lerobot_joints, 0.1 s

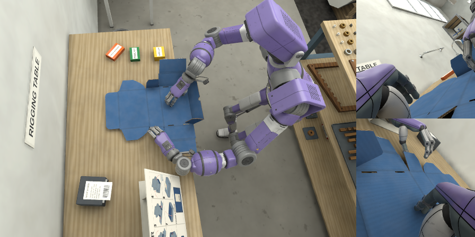R joints 67 31 -53 114 34 -75 24, 497 -28 879, 7 -2 -100, 80 59 5, 81, tips 14 1 126, 20 96 127, 4 99 126, -13 102 122. L joints 57 25 -8 66 106 -61 -80, 626 165 902, 40 -61 -68, -38 57 -73, 47, tips 15 -16 124, 21 -78 125, 4 -78 125, -12 -78 122. Torso joints 425. Base. Camera 647 596 2108, -10 -38 -92, -99 12 6
{"right_j1.pos": 66.8, "right_j2.pos": 30.9, "right_j3.pos": -52.6, "right_j4.pos": 114.3, "right_j5.pos": 33.7, "right_j6.pos": -75.1, "right_j7.pos": 24.0, "right_grip.pos": 84, "right_thumb_x.pos": 13.7, "right_thumb_y.pos": 1.5, "right_thumb_z.pos": 126.0, "right_index_x.pos": 20.5, "right_index_y.pos": 95.5, "right_index_z.pos": 127.2, "right_middle_x.pos": 4.0, "right_middle_y.pos": 98.7, "right_middle_z.pos": 125.5, "right_ring_x.pos": -12.6, "right_ring_y.pos": 101.6, "right_ring_z.pos": 121.8, "left_j1.pos": 57.0, "left_j2.pos": 25.4, "left_j3.pos": -8.2, "left_j4.pos": 66.0, "left_j5.pos": 106.0, "left_j6.pos": -61.1, "left_j7.pos": -80.1, "left_grip.pos": 49, "left_thumb_x.pos": 15.1, "left_thumb_y.pos": -15.7, "left_thumb_z.pos": 124.0, "left_index_x.pos": 20.8, "left_index_y.pos": -77.6, "left_index_z.pos": 125.5, "left_middle_x.pos": 4.1, "left_middle_y.pos": -77.7, "left_middle_z.pos": 125.4, "left_ring_x.pos": -12.4, "left_ring_y.pos": -77.8, "left_ring_z.pos": 121.7, "t1.pos": 424.6, "forward.pos": 0.0, "left.pos": 0.0, "turn_left.pos": 0.0}

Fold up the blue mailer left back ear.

{"right_j1.pos": 68.2, "right_j2.pos": 29.6, "right_j3.pos": -52.4, "right_j4.pos": 109.3, "right_j5.pos": 39.5, "right_j6.pos": -76.7, "right_j7.pos": 22.1, "right_grip.pos": 89, "right_thumb_x.pos": 14.8, "right_thumb_y.pos": -2.4, "right_thumb_z.pos": 125.5, "right_index_x.pos": 20.6, "right_index_y.pos": 98.9, "right_index_z.pos": 126.2, "right_middle_x.pos": 4.0, "right_middle_y.pos": 100.5, "right_middle_z.pos": 125.6, "right_ring_x.pos": -12.6, "right_ring_y.pos": 101.0, "right_ring_z.pos": 121.7, "left_j1.pos": 57.2, "left_j2.pos": 25.8, "left_j3.pos": -9.1, "left_j4.pos": 68.8, "left_j5.pos": 104.6, "left_j6.pos": -59.8, "left_j7.pos": -76.9, "left_grip.pos": 48, "left_thumb_x.pos": 15.5, "left_thumb_y.pos": -16.2, "left_thumb_z.pos": 124.0, "left_index_x.pos": 20.8, "left_index_y.pos": -77.2, "left_index_z.pos": 125.5, "left_middle_x.pos": 4.1, "left_middle_y.pos": -77.2, "left_middle_z.pos": 125.4, "left_ring_x.pos": -12.4, "left_ring_y.pos": -78.0, "left_ring_z.pos": 121.7, "t1.pos": 424.1, "forward.pos": -0.2, "left.pos": -0.1, "turn_left.pos": 0.0}
